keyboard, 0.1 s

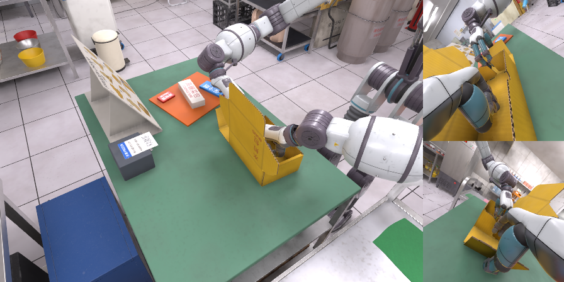R 88 694 776, 14 94 -30, 41 -33 -85, 75, tips 21 11 153, 30 106 155, 6 107 154. L 160 713 607, -20 98 -5, 71 11 -70, 0, tips 30 -53 100, 29 -44 146, 8 -55 93. Base. Camera 731, -1 72 69, 100 1 0

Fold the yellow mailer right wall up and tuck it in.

R> d2 s2 i1 q1 z3 thumb 0 -2 0 index 0 2 0 L> index -1 -1 1
